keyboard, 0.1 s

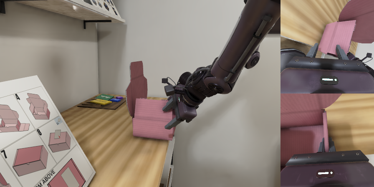R 103 311 992, -56 82 14, 24 0 97, 9. L 99 233 723, -43 69 58, -6 -67 74, 61. Base. Camera 1137, 0 20 98, 100 -2 0

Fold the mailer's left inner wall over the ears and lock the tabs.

R> x9 L> a1 f1 w8 e3 l1 z7
